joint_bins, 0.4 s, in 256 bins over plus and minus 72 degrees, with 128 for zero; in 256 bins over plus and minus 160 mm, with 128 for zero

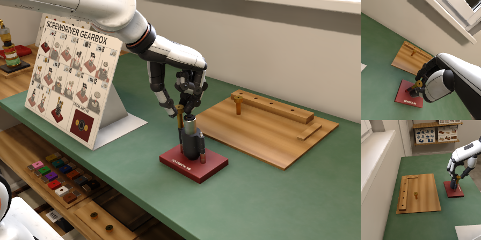R joints 3 -17 129 -20 36 8, 525 -21 148, 0 0 -100, 98 -21 0, 16, tips 16 48 176, 35 86 178, 8 84 178, -15 61 79, -31 59 72. Torso joints 391. Base. Camera -20 -633 566, 58 65 -49, 71 -70 -8

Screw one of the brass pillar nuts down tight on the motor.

128 128 128 128 128 128 59 130 120 128 128 136 127 128 137 128 128 127 129 127 127 129 128 128 128 128
